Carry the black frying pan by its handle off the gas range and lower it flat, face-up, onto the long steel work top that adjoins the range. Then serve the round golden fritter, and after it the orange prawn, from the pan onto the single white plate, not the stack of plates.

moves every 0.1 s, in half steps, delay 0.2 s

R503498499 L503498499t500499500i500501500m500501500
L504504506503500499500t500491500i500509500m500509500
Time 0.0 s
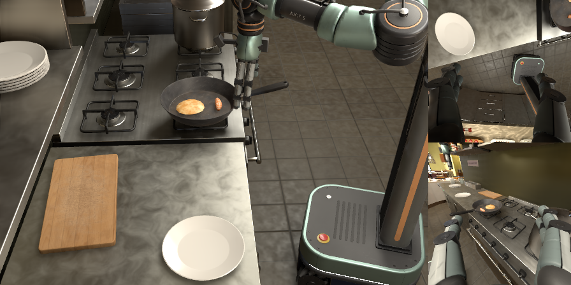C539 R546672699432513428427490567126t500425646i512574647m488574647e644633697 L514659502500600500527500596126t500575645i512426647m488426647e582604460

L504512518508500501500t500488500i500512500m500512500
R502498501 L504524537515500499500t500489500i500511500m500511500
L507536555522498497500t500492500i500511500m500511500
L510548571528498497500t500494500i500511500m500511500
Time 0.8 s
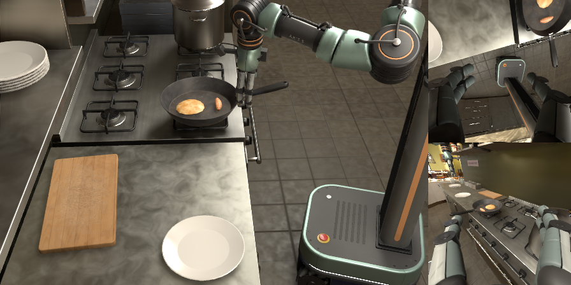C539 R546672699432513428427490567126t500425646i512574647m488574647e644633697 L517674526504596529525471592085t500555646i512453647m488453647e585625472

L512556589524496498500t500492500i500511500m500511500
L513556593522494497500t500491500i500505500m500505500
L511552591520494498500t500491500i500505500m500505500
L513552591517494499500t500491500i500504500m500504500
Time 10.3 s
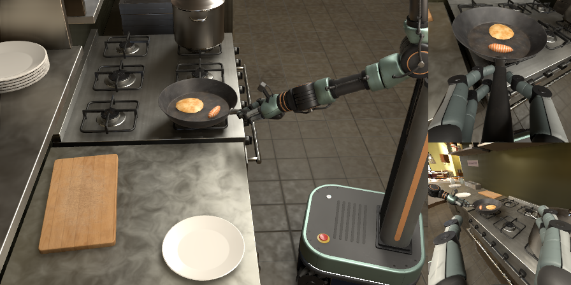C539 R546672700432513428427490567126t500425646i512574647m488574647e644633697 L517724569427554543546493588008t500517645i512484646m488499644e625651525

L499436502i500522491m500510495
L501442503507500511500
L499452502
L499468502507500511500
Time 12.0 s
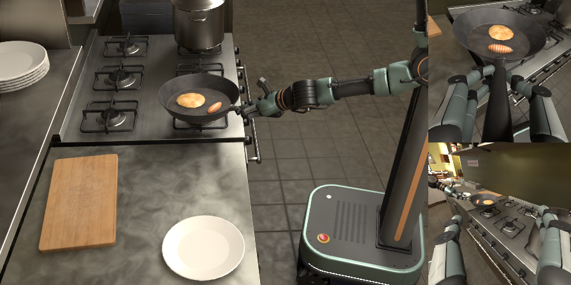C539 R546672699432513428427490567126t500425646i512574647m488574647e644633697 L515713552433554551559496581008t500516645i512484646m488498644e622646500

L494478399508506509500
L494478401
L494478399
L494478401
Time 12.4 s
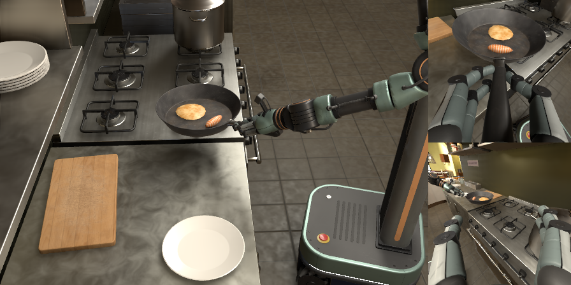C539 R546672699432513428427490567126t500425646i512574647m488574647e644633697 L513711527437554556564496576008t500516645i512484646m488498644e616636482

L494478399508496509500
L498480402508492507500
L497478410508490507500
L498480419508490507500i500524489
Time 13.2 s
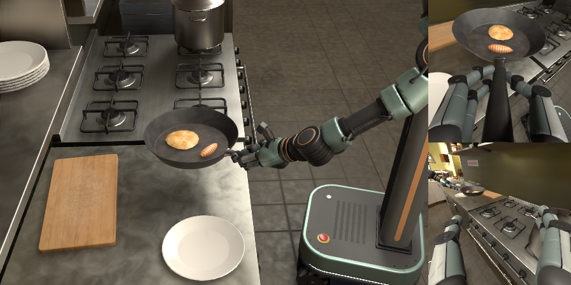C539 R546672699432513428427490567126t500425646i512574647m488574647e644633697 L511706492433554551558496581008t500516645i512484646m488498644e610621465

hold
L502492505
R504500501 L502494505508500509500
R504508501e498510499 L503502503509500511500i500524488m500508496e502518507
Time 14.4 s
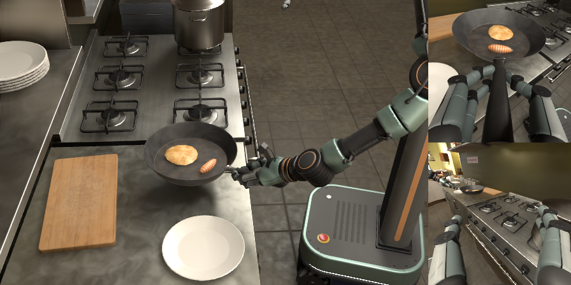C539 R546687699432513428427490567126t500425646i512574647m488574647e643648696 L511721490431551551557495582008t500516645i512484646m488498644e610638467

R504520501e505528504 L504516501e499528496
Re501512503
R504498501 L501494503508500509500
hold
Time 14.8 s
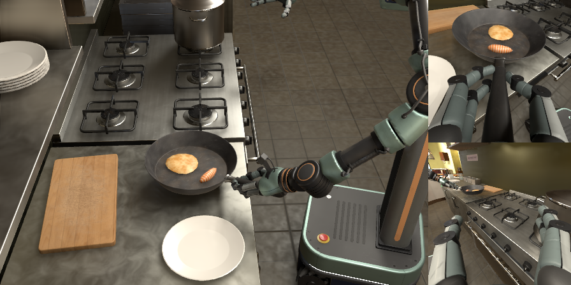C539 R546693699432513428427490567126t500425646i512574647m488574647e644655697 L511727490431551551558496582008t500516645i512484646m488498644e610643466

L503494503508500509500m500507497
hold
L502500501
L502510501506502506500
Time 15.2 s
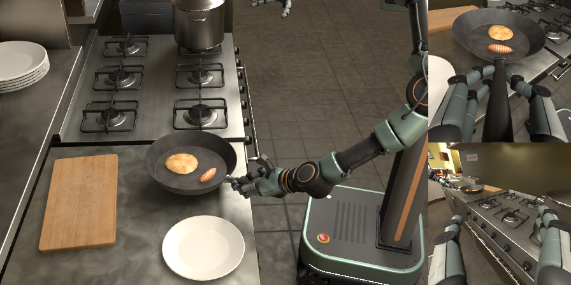C539 R546693699432513428427490567126t500425646i512574647m488574647e644655697 L511727490430550552557495582008t500516645i512484646m488498645e610643466

L499518502505502504500
L499520502506500502500
L501516503504500499500
L501512503502500501500
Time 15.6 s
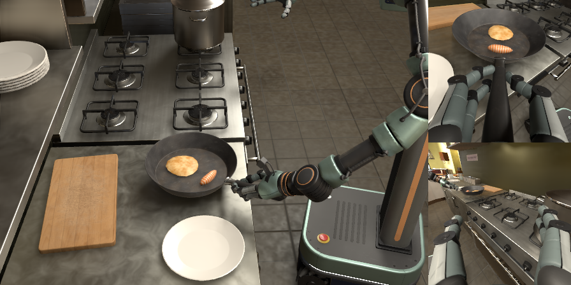C539 R546693699432513428427490567126t500425646i512574647m488574647e644655697 L511731490432552552558494581008t500516645i512484646m488498645e609647469

L501506503
L504500501502500505500
L504498499503500503500
hold
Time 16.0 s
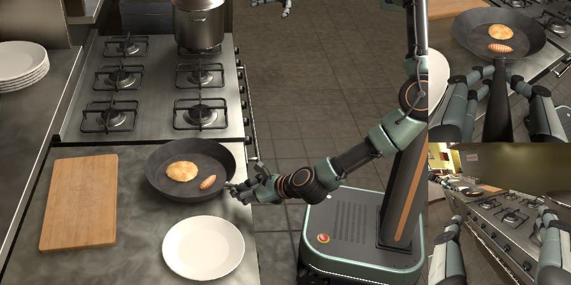C539 R546693699432513428427490567126t500425646i512574647m488574647e644655697 L510733491433553552558493582008t500516645i512484646m488498645e608649471

hold
L502502501497500497500t500487495i500513495m500503499
Lt500499500i500501500m500501500
Lt500501500i500499500m500498500
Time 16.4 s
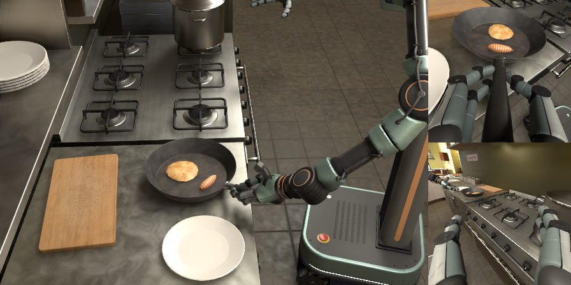C539 R546693699432513428427490567126t500425646i512574647m488574647e644655697 L510733491433554552557493582008t500516645i512484646m488498645e608648470

Lt500503500i500498500m500497500
Lt500503500i500497500m500496500
Lt500508500i500492500m500486501
Lt500510500i500488500m500475501
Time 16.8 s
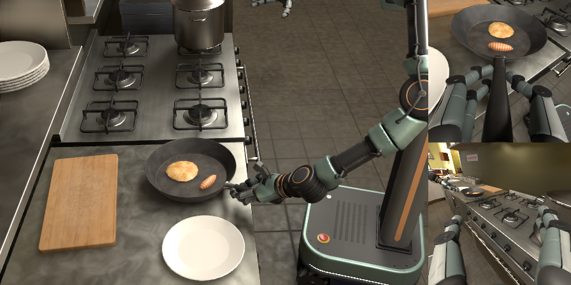C539 R546693699432513428427490567126t500425646i512574647m488574647e644655697 L510733491434555551557493582013t500519645i512481646m488496645e608648470

Lt500507500i500492500m500480501
Li500498501m500488501
hold
Li500502500
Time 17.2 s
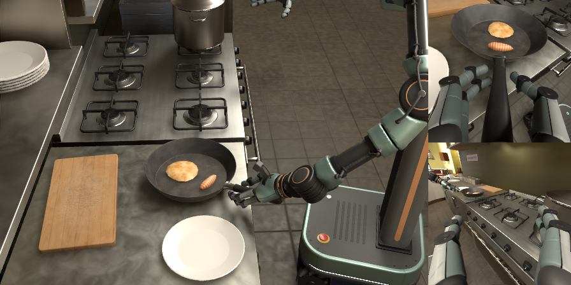C539 R546693699432513428427490567126t500425646i512574647m488574647e644655697 L511734491434556551557493582039t500528646i512471646m488474646e608648470

hold
hold
L501484498t500508500i500492500m500492500
L498468499502500501500t500517500i500483500m500483500
L489452509508500496500t500523500i500476500m500476500
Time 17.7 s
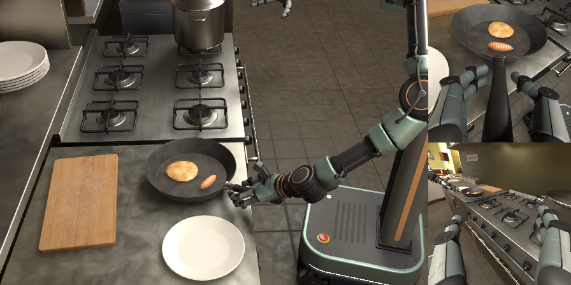C539 R546693699432513428427490567126t500425646i512574647m488574647e644655697 L511733491434556551557493582042t500530646i512471646m488471647e608647470

L473444523518500489500t500526500i500474500m500474500
L454446537527498477500t500520500i500479500m500479500
L440458545532494469500t500513499
L437470548529490459500
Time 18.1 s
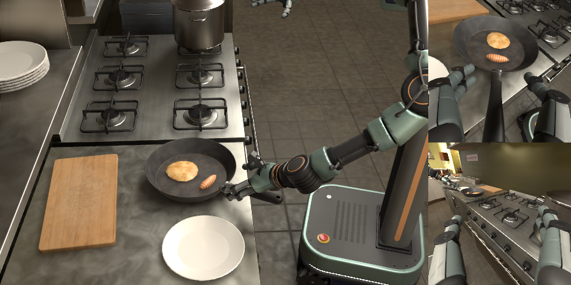C539 R546693699432513428427490567126t500425646i512574647m488574647e644655697 L504722496440555558555476580104t500561646i512440647m488440647e604643466

L442480546524486455500
L446486541519480451500
L447492539515474450500
L447496539509468448500
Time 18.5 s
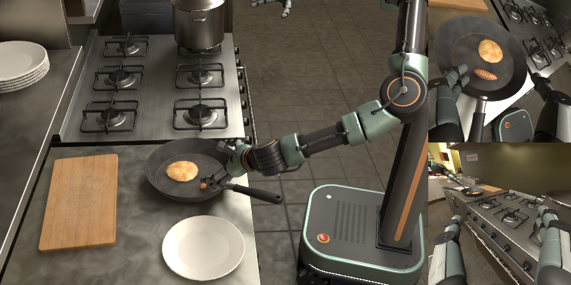C539 R546693699432513428427490567126t500425646i512574647m488574647e644655697 L493718504450561562537451579110t500565645i512437647m488437647e594648472

L448500539505462447500
L449502538501454448500
L451504538497448448500
L454502535493444451500
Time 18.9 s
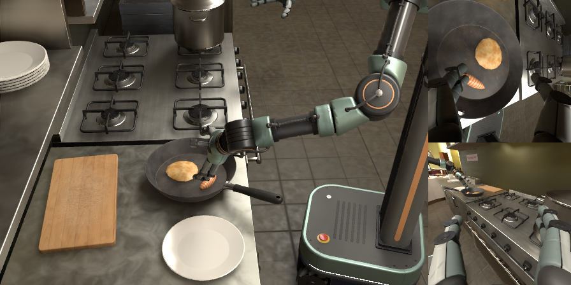C539 R546693699432513428427490567126t500425646i512574647m488574647e644655697 L480719513461576552489440580111t500565645i512437647m488437647e582654482

L457502532491442457500
L463500528491442465500
L470498526489446471500
L480498516490458480500
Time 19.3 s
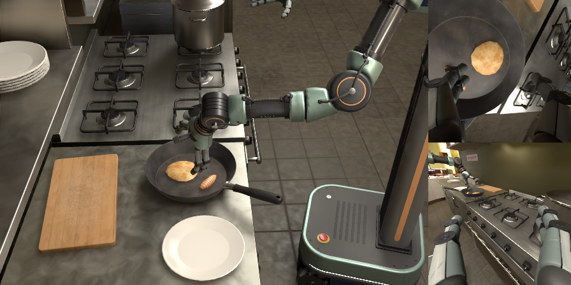C539 R546693699432513428427490567126t500425646i512574647m488574647e644655697 L472720519468588536448452571111t500565645i512437647m488437647e570657496

L486496510493470489500
L494498504496484494500
hold
hold
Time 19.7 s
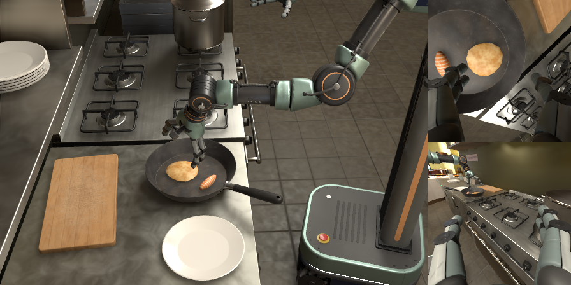C539 R546693699432513428427490567126t500425646i512574647m488574647e644655697 L469720522471593524428463559111t500565645i512437647m488437647e566658503

hold
L503512497
L502526494
L502540494502502501500
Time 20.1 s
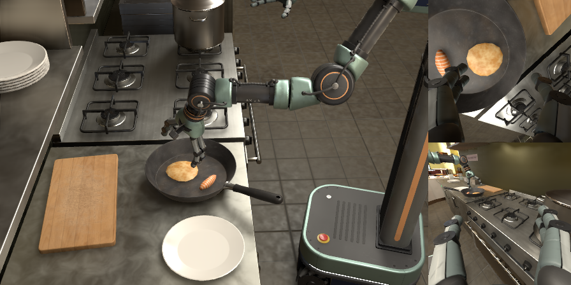C539 R546693699432513428427490567126t500425646i512574647m488574647e644655697 L469721521471593524428463559111t500565645i512437647m488437647e565658504

L501544496502504501500
L501542496
L501530496
L503524499
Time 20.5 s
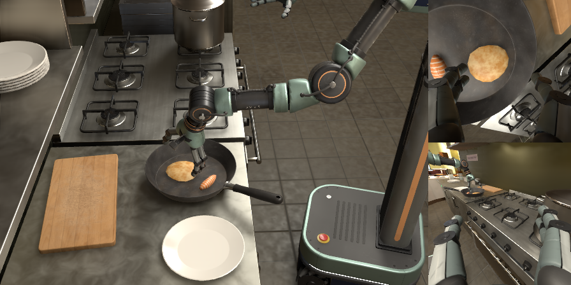C539 R546693699432513428427490567126t500425646i512574647m488574647e644655697 L469730521471593525429462560111t500565645i512437647m488437647e564658506

L503520499
L503512499
hold
hold
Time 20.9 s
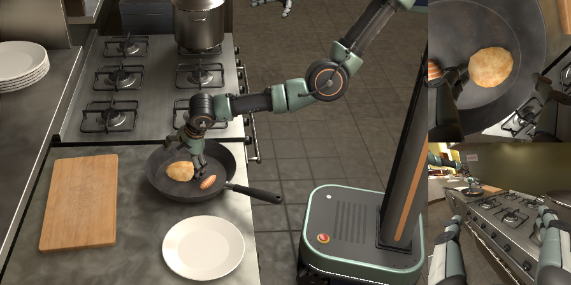C539 R547693700432513428427490567126t500425646i512574647m488574647e644655697 L469733521471593524429462560110t500565645i512437647m488437647e562657508

Lm500499499
Li500499499
L503500499m500498499
L501496498501500503500i500498500
L495494502502500505500
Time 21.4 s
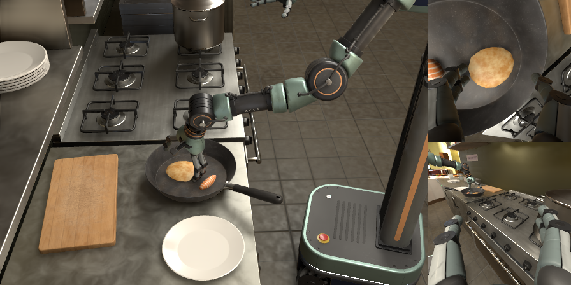C539 R546693699432513428427490567126t500425646i512574647m488574647e644655697 L469733521472593524429463560110t500565645i512438646m488437646e562657508

L491494508504500506500m500499500
L487494514504500506500m500500501
L482494517504500506500
L479494518506500506500i500501500
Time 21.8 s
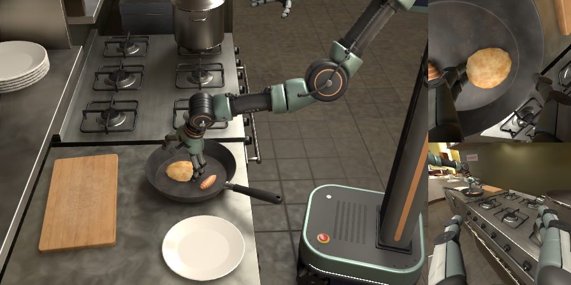C539 R546693699432513428427490567126t500425646i512574647m488574647e644655697 L467733522469592526430460559113t500565645i512435646m488436646e562657508

L476494519508500509500t500497500i500504500m500503500
L478494520508500509500t500494502i500505501m500504501
L478494520508500509500t500487502i500509502m500509502
L478496520508500509500t500479502i500516502m500516502
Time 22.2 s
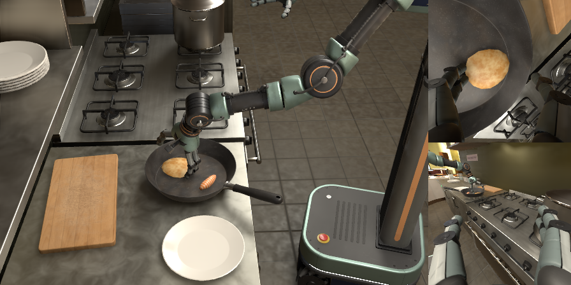C539 R546693699432513428427490567126t500425646i512574647m488574647e644655697 L462732526465589530432454557108t500562646i512437646m488438647e559656511

L478498520508500509500t500479500i500517502m500516501
L479496518506500508500t500481499i500517501m500516500
L482496517506500508500t500487498i500513499m500512499
L482498515506500506500t500497498i500506498m500506498
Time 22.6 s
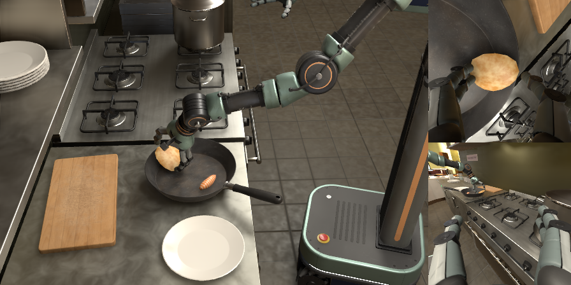C539 R546693699432513428427490567126t500425646i512574647m488574647e644655697 L458731530460585534435448555071t500541647i512452649m488453649e556654513

L487502514506500506500t500504499i500499499m500501499
L487502513504500506500t500507500i500494500m500497500
L490502509502500505500t500512501i500491500m500493500
L494498506503500503500t500513500i500490499m500490499
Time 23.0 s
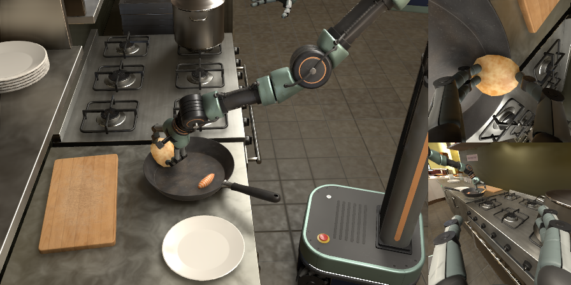C539 R546693699432513428427490567126t500425646i512574647m488574647e644655697 L454731533456582537437443553061t500538646i512460647m488459647e553652516

Lt500512499m500492499
Lt500506499m500494499
L503498499t500500499i500501500m500501500
Lt500498500i500501500m500502500
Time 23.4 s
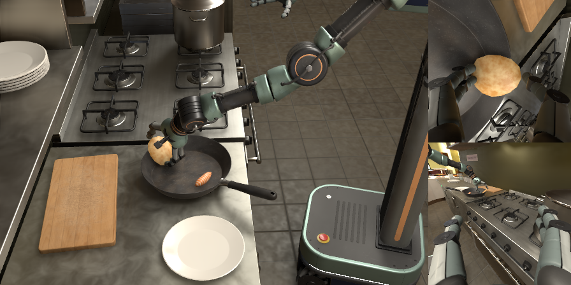C539 R546693699432513428427490567126t500425646i512574647m488574647e644655697 L453731535455581538438441552085t500552646i512450647m488449646e552651517

L503496499
L503496499
Lt500498500i500502500m500502500
L505498498t500490500i500507500m500508500
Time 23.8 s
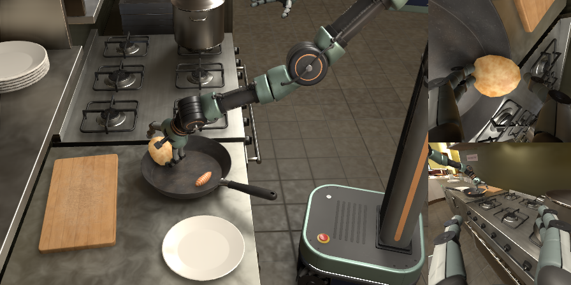C539 R546693699432513428427490567126t500425646i512574647m488574647e644655697 L453731534455581538439441552083t500551645i512450647m488450646e552651516

Lt500482499i500514500m500514500
Lt500479498i500516499m500517499
Lt500507500i500496500m500496500
L503498499t500511501i500493500m500493501
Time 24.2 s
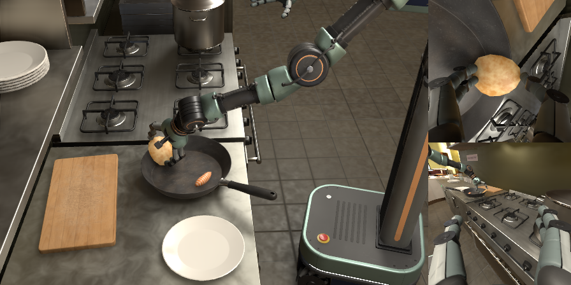C539 R546693699432513428427490567126t500425646i512574647m488574647e644655697 L453731534455581538438441552056t500535645i512462646m488462646e552652516

L503498499t500512500m500491500
L503496499t500503500m500497500
Lm500500499
Lm500501500
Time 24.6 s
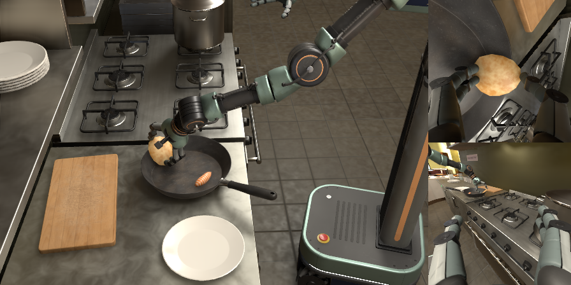C539 R546693699432513428427490567126t500425646i512574647m488574647e644655697 L453731534455581538438441552074t500546645i512456647m488455647e552652516

Lm500501500
Lt500498500i500502500m500502500
L503496499t500492500i500506500m500507500
L503496497t500485498i500512499m500512499
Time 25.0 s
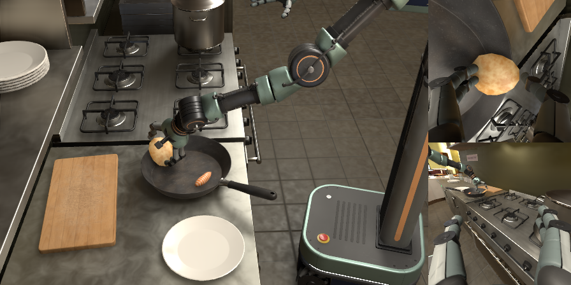C539 R546693699432513428427490567126t500425646i512574647m488574647e644655697 L453731534455581538438441552073t500546645i512456646m488455646e552652516

Lt500482498i500514499m500514499
L503498499t500505500i500497500m500497500
Lt500508501i500495501m500495501
Lm500493501
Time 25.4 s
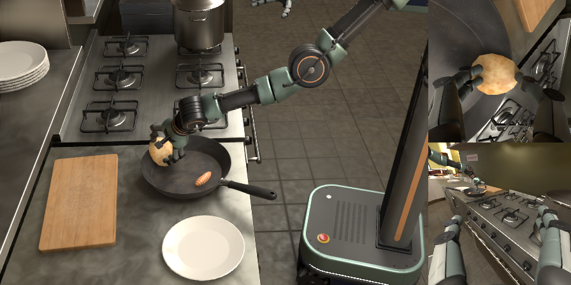C539 R546693699432513428427490567126t500425646i512574647m488574647e644655697 L453731534455581538438441552046t500530644i512467646m488467646e553652516

L503496499i500498500
hold
Lm500501500
Lm500501500
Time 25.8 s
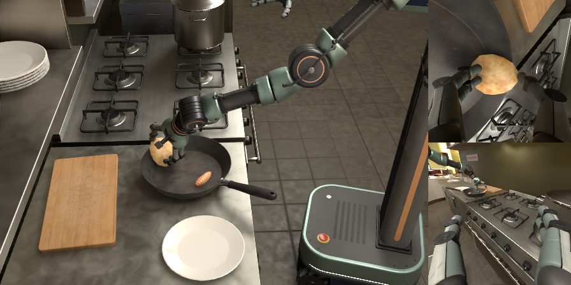C539 R546693699432513428427490567126t500425646i512574647m488574647e644655697 L453731534455581538438441552062t500540645i512461647m488460647e553652516

Lt500498500i500501500
L504498499t500493500i500505500m500505500
Lt500487498i500510499m500510499
L503496497t500484497i500513498m500513498
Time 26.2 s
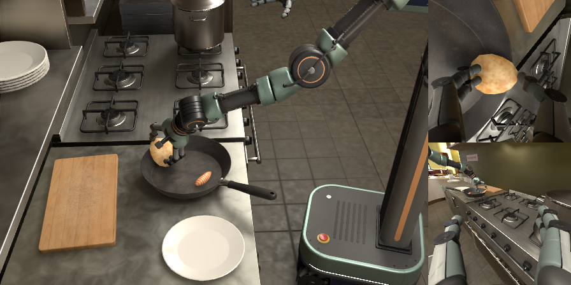C539 R546693699432513428427490567126t500425646i512574647m488574647e644655697 L453731534455581538438441552061t500539645i512461646m488460647e553652515

Lt500505501i500498500m500499500
Lt500508502i500496501m500497501
hold
L504498499
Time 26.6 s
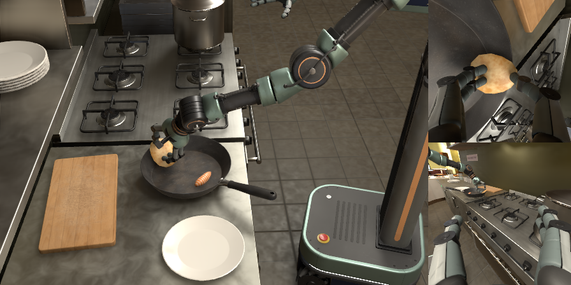C539 R546693699432513428427490567126t500425646i512574647m488574647e644655697 L453731533455581538438441552046t500531645i512468646m488468646e553652515

hold
Lt500498500i500502500m500502500
L503498497t500492498i500506499m500506499
Lt500486497i500510498m500510498
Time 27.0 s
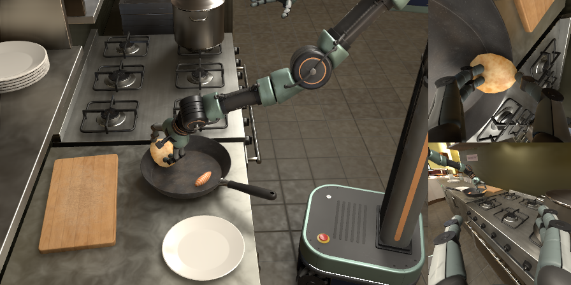C539 R546693699432513428427490567126t500425646i512574647m488574647e644655697 L454730534455581538438441552052t500535646i512466647m488466647e554653515

L503496499t500485497i500512498m500512498
Lt500505502i500497501m500497501
hold
Lt500510502
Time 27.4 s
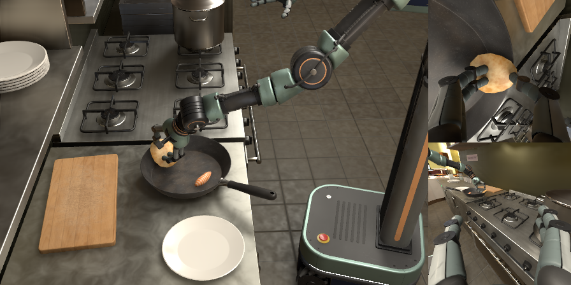C539 R546693699432513428427490567126t500425646i512574647m488574647e644655697 L454730533455581538438441552030t500523644i512475645m488475645e554653515

Lm500495501
hold
Lt500503500i500497500m500495500
L499496502t500502500i500498500
L497494503t500504500i500495500m500493500
L497492503
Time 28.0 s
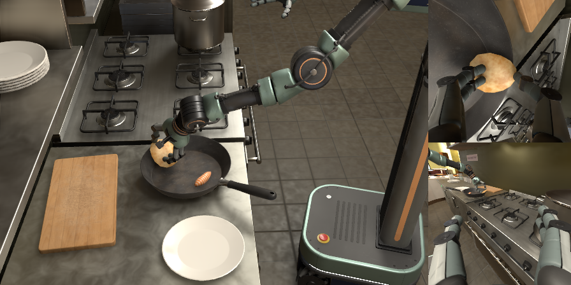C539 R546693699432513428427490567126t500425646i512574647m488574647e644655697 L454730533455581538438441552050t500534646i512467647m488466647e554653515

L499492504t500505500i500495500m500493500
L497492508t500504500i500496500
L495490509500502500500t500506500i500495500m500496500
L492490512500504500500i500496500
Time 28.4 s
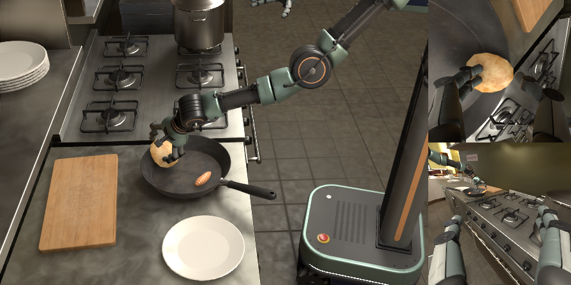C539 R546693699432513428427490567126t500425646i512574647m488574647e644655697 L453729534455581538438441552062t500539646i512462647m488458647e553652516

L491490514500504500500m500501500
L493490514500504500500
L493490514500506500500
L494490513m500502500
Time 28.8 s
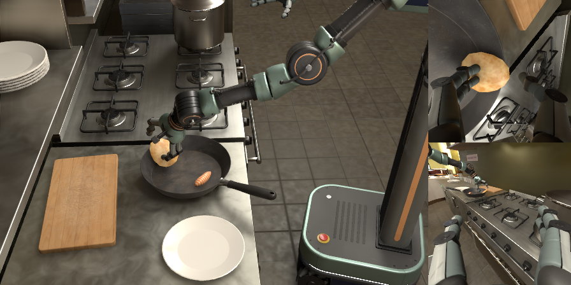C539 R546693699432513428427490567126t500425646i512574647m488574647e644655697 L451728537456581539439441554068t500543646i512459647m488456647e550650518

L496492511502504501500m500502500
L497494508
L498494506m500502500
hold
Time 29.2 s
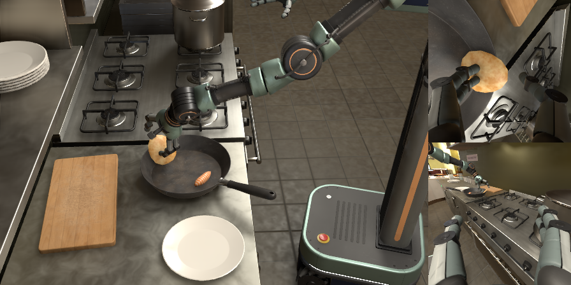C539 R546693699432513428427490567126t500425646i512574647m488574647e644655697 L449727539457581541441441556068t500543646i512458647m488457647e547647519

Lm500503500
hold
hold
hold
hold
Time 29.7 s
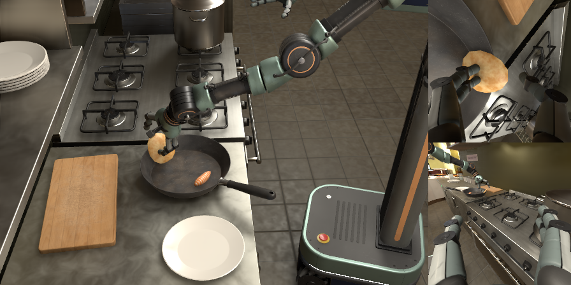C539 R546693699432513428427490567126t500425646i512574647m488574647e644655697 L449726540457581541442441555067t500543646i512458647m488459647e547647520

Lm500501500
L505496498
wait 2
Lm500499500
Lt500501500i500498500m500498500
L502496501t500503500i500497500m500496500
